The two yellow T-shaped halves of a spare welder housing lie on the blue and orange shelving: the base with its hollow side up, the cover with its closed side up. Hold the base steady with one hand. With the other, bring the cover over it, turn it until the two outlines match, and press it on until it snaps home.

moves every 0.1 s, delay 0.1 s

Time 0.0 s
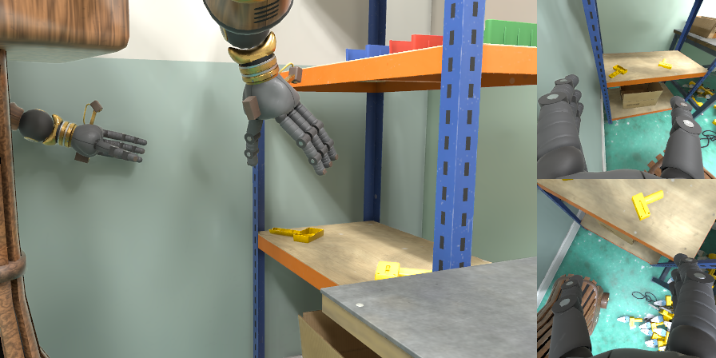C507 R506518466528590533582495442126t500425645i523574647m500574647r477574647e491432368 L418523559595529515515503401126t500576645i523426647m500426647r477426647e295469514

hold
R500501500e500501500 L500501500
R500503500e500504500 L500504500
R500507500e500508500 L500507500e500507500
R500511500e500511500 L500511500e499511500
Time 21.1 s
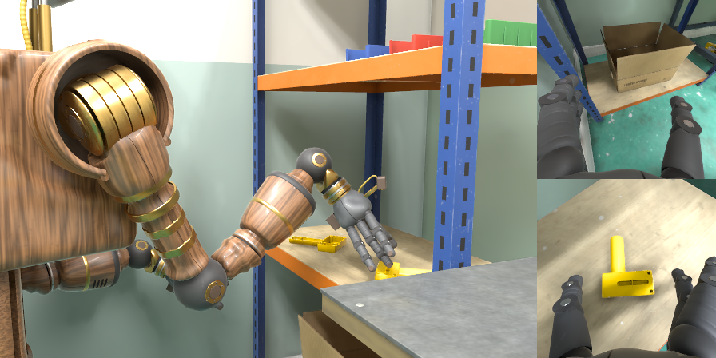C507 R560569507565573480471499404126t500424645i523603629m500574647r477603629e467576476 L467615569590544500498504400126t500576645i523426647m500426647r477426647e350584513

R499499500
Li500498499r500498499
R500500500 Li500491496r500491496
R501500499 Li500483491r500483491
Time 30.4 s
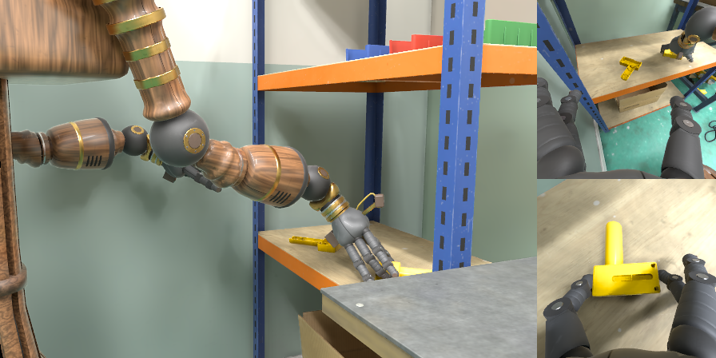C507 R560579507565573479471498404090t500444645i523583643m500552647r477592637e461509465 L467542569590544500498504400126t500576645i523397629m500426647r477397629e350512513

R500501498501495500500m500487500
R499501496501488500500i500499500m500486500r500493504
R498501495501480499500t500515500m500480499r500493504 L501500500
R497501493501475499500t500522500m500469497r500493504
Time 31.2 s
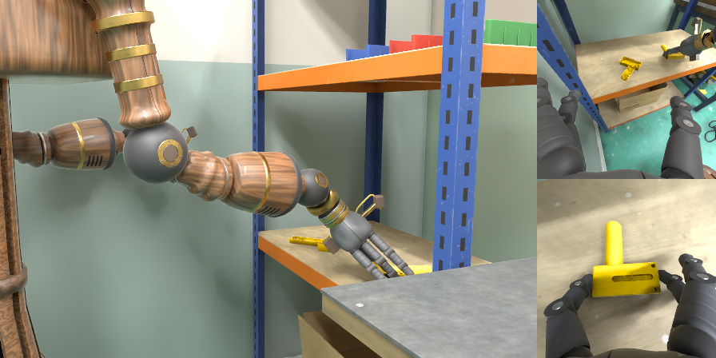C507 R558578505567573511519497402089t500444645i523579644m500551647r477589639e454514447 L467542569590544500498503400126t500576645i523397629m500426647r477397629e350512513

R499502493502470500500t500528498m500458493r500493504
R500502492502471500500t500526499m500462494r500493504
R499502493502472500500t500525499m500464495 L502500500
R498502493502471501500t500523500m500466496
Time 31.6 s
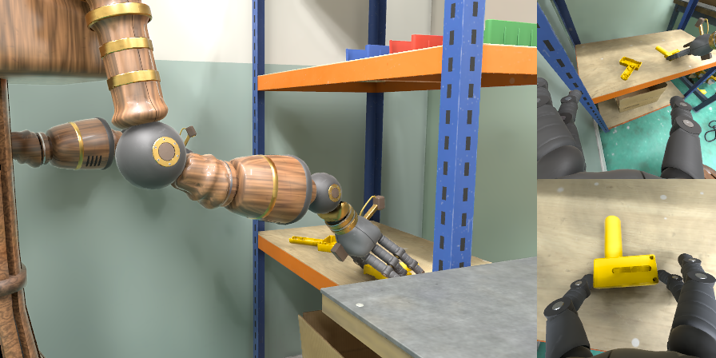C507 R556578503557574537558497418089t500444645i523578645m500551647r477587640e457513432 L467542569590544500498504400126t500576645i523397629m500426647r477397629e350512513

R498503494502471501500
R498503495502471501500t500522500m500467497
R498503495501470502500
R498502495501470502500 L500500501
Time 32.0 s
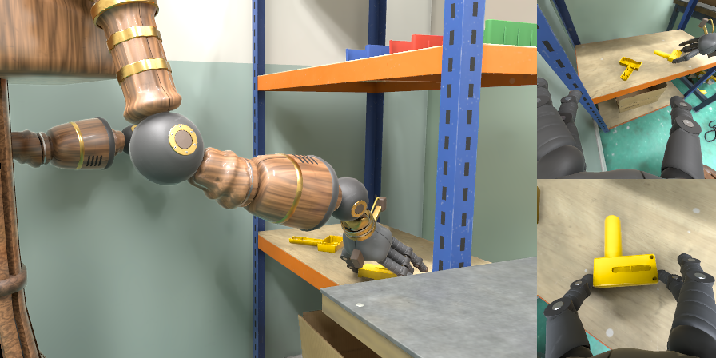C507 R555578501537573557586497448089t500444645i523578645m500551647r477587640e465510423 L467542569590544500498504400126t500576645i523397629m500426647r477397629e350512513

R498502496501471502500
R498502497501474502500t500523499m500466496
R498502497501481502500
R498502498501489502500
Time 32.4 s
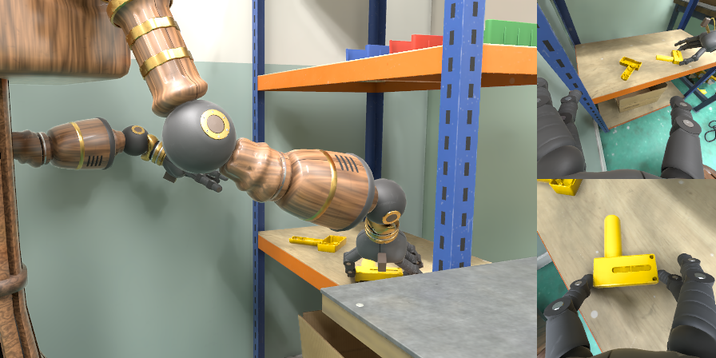C507 R554578499512574566599497486089t500444645i523578645m500551647r477587640e476506423 L467542569590544500498503400126t500576645i523397629m500426647r477397629e350512513

R499502500501494502500 L500500500
R499502502
hold
hold
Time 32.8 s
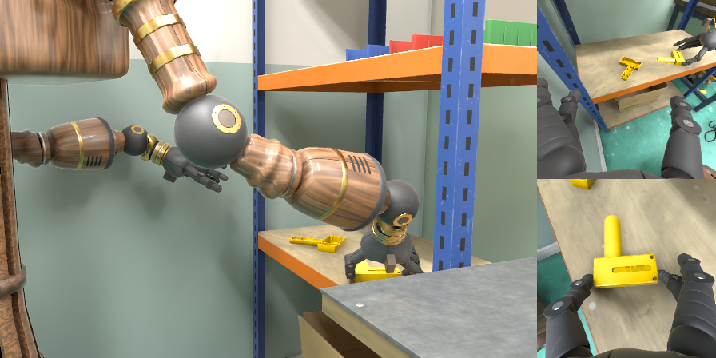C507 R554578498505574568600497496089t500444645i523578645m500551647r477587640e479505424 L467542569590544500498504400126t500576645i523397629m500426647r477397629e350512513

R500500500500500500500 L500500500
hold
Rr500493504
R500500499
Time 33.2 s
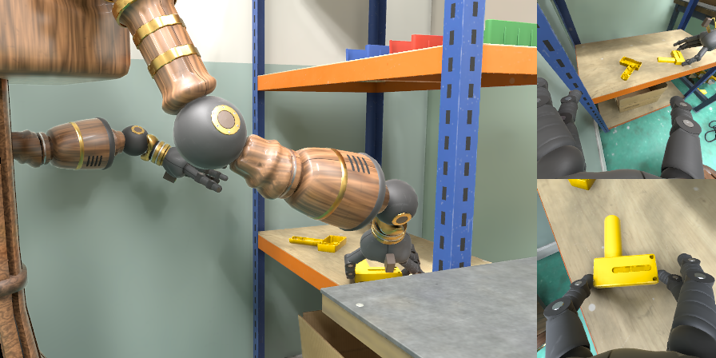C507 R554578499506574567600496496089t500444645i523578645m500551647r477585642e479505424 L467542569590544500498504400126t500576645i523397629m500426647r477397629e350512513

R500500500500500500500
hold
hold
hold
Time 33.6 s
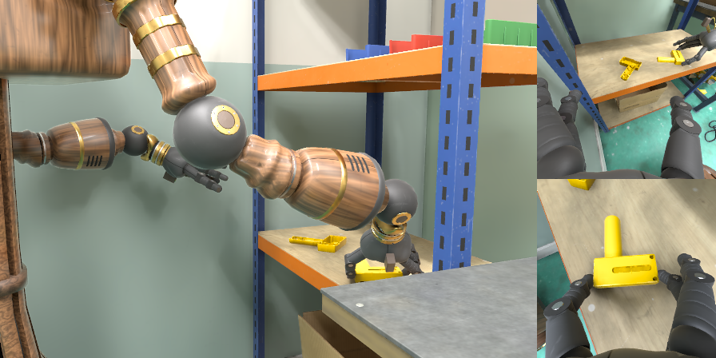C507 R554578499506574567600495496089t500444645i523578645m500551647r477583643e478505424 L467542569590544500498504400126t500576645i523397629m500426647r477397629e350512513

hold
L500499500
L501500500
hold
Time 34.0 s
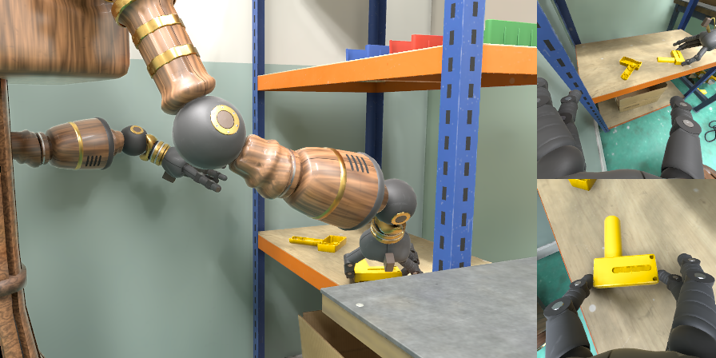C507 R554578499506574567600495496089t500444645i523578645m500551647r477583643e478505424 L467542569590544500498504400126t500576645i523397629m500426647r477397629e350512513

Rt500515501m500477499r500498501 L501500500t500494500m500506500
Rt500503500m500495500r500501500 L502501500t500488500m500512500
Rt500499500m500501500 L506505499500502500500m500512500
Rt500498500m500503500 L515513499501505500500t500490499m500511499
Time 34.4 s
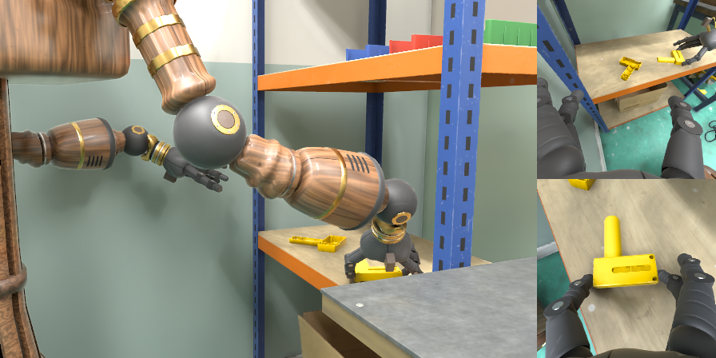C507 R554578499506574567600495496090t500443645i523578645m500552647r477582644e479505424 L468542569590544500498504400121t500570646i523397629m500432647r477397629e350512513

Rt500497500m500503500r500501499 L523520500501507500500t500492500m500511500
Rt500494500i500503499m500506500r500502499 L524521499501508499500t500493500m500511500
R500500500t500490501i500514492m500511500r500507496 L522519499501507499500t500494500m500512500
R499499500501500502500t500492500i500514492r500515490 L519518500500506500500t500494500m500510500
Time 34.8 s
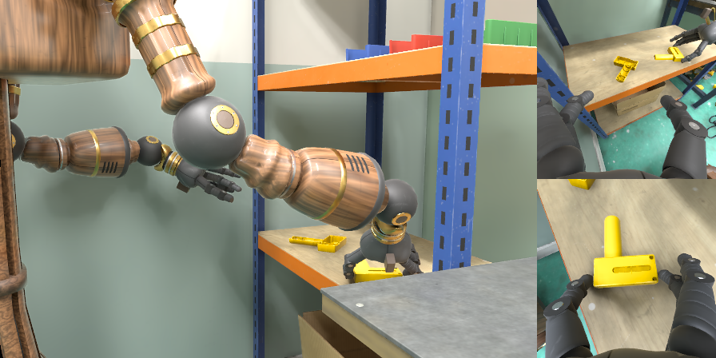C507 R554578498506574567600495496098t500440645i523579645m500556647r477584643e478505424 L476550568590543491488505401096t500560645i523397629m500446647r477397629e359514518

R499496501501502503500t500496500i500513492r500516488 L518517500500505500500t500493499m500505500
R498487501501508502500i500512491r500509492 L517517500501505500500t500492499m500503500
R496480502502515500500i500511492r500505496 L517516500501505500500t500491500
R493484502502522499500r500504496 L519514500501506499500t500499501i500501501m500508500r500501501
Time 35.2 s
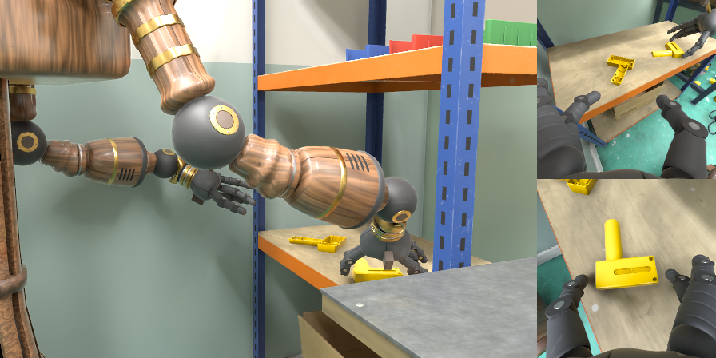C507 R554576499508573568600498491114t500433645i523594636m500565647r477599633e477505422 L485558568589543484480506402081t500553645i523397629m500454647r477397629e368515524

R493490503502526499500i500505496r500504496 L521513501501507500500t500503500i500500501m500501500r500500501
R494495503503528499500r500504496 L523512503501508501500t500498500
R496497503503529499500i500501499r500503498 L527511504501508502500t500495499
R497498503503528498500r500502498 L532510505502508504500t500491500i500502501m500512499r500502501
